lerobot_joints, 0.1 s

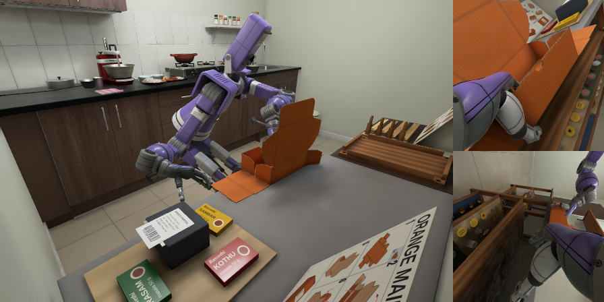R joints 8 21 88 93 101 -96 -143, 208 -588 727, 78 -41 -47, 47 88 0, 96, tips 15 -12 123, 21 106 124, 4 106 126, -12 106 122. L joints 116 -7 -91 93 44 -58 52, 436 -285 768, 9 -14 -99, -52 84 -17, 45, tips 15 -8 122, 13 -92 125, 6 -44 69, -10 -41 61. Torso joints 235. Base. Camera 585 -1213 1238, -34 84 -43, 93 37 0
{"right_j1.pos": 8.0, "right_j2.pos": 20.6, "right_j3.pos": 88.0, "right_j4.pos": 93.1, "right_j5.pos": 101.3, "right_j6.pos": -95.9, "right_j7.pos": -143.3, "right_grip.pos": 100, "right_thumb_x.pos": 15.1, "right_thumb_y.pos": -12.2, "right_thumb_z.pos": 123.0, "right_index_x.pos": 21.0, "right_index_y.pos": 105.6, "right_index_z.pos": 124.0, "right_middle_x.pos": 4.1, "right_middle_y.pos": 105.9, "right_middle_z.pos": 125.7, "right_ring_x.pos": -12.1, "right_ring_y.pos": 106.3, "right_ring_z.pos": 121.6, "left_j1.pos": 116.2, "left_j2.pos": -7.0, "left_j3.pos": -90.7, "left_j4.pos": 92.9, "left_j5.pos": 44.0, "left_j6.pos": -58.2, "left_j7.pos": 51.7, "left_grip.pos": 47, "left_thumb_x.pos": 15.5, "left_thumb_y.pos": -8.4, "left_thumb_z.pos": 122.4, "left_index_x.pos": 13.0, "left_index_y.pos": -92.4, "left_index_z.pos": 125.2, "left_middle_x.pos": 6.4, "left_middle_y.pos": -43.7, "left_middle_z.pos": 69.0, "left_ring_x.pos": -9.8, "left_ring_y.pos": -40.7, "left_ring_z.pos": 61.2, "t1.pos": 235.2, "forward.pos": 0.0, "left.pos": 0.0, "turn_left.pos": 0.0}

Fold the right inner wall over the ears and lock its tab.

{"right_j1.pos": 10.0, "right_j2.pos": 24.5, "right_j3.pos": 85.2, "right_j4.pos": 91.3, "right_j5.pos": 99.4, "right_j6.pos": -93.5, "right_j7.pos": -141.7, "right_grip.pos": 100, "right_thumb_x.pos": 15.1, "right_thumb_y.pos": -12.0, "right_thumb_z.pos": 123.1, "right_index_x.pos": 21.0, "right_index_y.pos": 105.6, "right_index_z.pos": 124.0, "right_middle_x.pos": 4.1, "right_middle_y.pos": 106.0, "right_middle_z.pos": 125.7, "right_ring_x.pos": -12.1, "right_ring_y.pos": 106.6, "right_ring_z.pos": 121.6, "left_j1.pos": 116.1, "left_j2.pos": -8.1, "left_j3.pos": -91.4, "left_j4.pos": 90.4, "left_j5.pos": 46.7, "left_j6.pos": -58.5, "left_j7.pos": 49.9, "left_grip.pos": 44, "left_thumb_x.pos": 15.0, "left_thumb_y.pos": -9.2, "left_thumb_z.pos": 122.3, "left_index_x.pos": 15.1, "left_index_y.pos": -87.9, "left_index_z.pos": 126.2, "left_middle_x.pos": 6.3, "left_middle_y.pos": -43.7, "left_middle_z.pos": 68.9, "left_ring_x.pos": -9.8, "left_ring_y.pos": -40.8, "left_ring_z.pos": 61.1, "t1.pos": 234.9, "forward.pos": 0.0, "left.pos": -0.2, "turn_left.pos": 0.0}
